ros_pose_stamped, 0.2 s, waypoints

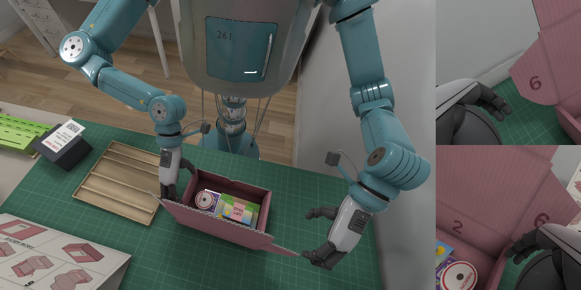R 514 -91 88, 6 28 -96, 98 -22 -1, 81, tips 15 -2 124, 21 94 126, 4 94 125. L 596 230 139, 3 -30 -95, -99 13 -8, 71, tips 15 -4 124, 21 -90 125, 4 -90 125. Base. Camera 688 26 630, -51 -7 -86, -16 99 1
right_pose: {position: {x: 0.5141, y: -0.0910, z: 0.0884}, orientation: {x: -0.773, y: -0.618, z: -0.109, w: 0.091}}
right_gripper: {position: 0.0811}
right_thumb: {thumb_x: 0.0153, thumb_y: -0.0022, thumb_z: 0.1240}
right_index: {index_x: 0.0211, index_y: 0.0937, index_z: 0.1255}
right_middle: {middle_x: 0.0039, middle_y: 0.0943, middle_z: 0.1250}
left_pose: {position: {x: 0.5959, y: 0.2300, z: 0.1391}, orientation: {x: 0.648, y: -0.746, z: 0.127, w: 0.087}}
left_gripper: {position: 0.0708}
left_thumb: {thumb_x: 0.0151, thumb_y: -0.0039, thumb_z: 0.1244}
left_index: {index_x: 0.0207, index_y: -0.0895, index_z: 0.1250}
left_middle: {middle_x: 0.0039, middle_y: -0.0899, middle_z: 0.1255}
base: {forward: 0.0000, left: 0.0000, turn_left: 0.000}

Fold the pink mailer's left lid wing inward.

right_pose: {position: {x: 0.5126, y: -0.0910, z: 0.0704}, orientation: {x: -0.774, y: -0.618, z: -0.106, w: 0.089}}
right_gripper: {position: 0.0797}
right_thumb: {thumb_x: 0.0148, thumb_y: -0.0005, thumb_z: 0.1243}
right_index: {index_x: 0.0210, index_y: 0.0939, index_z: 0.1255}
right_middle: {middle_x: 0.0039, middle_y: 0.0945, middle_z: 0.1250}
left_pose: {position: {x: 0.6174, y: 0.2036, z: 0.1351}, orientation: {x: 0.650, y: -0.744, z: 0.128, w: 0.083}}
left_gripper: {position: 0.0714}
left_thumb: {thumb_x: 0.0152, thumb_y: -0.0035, thumb_z: 0.1244}
left_index: {index_x: 0.0207, index_y: -0.0898, index_z: 0.1250}
base: {forward: -0.0002, left: -0.0001, turn_left: 0.000}
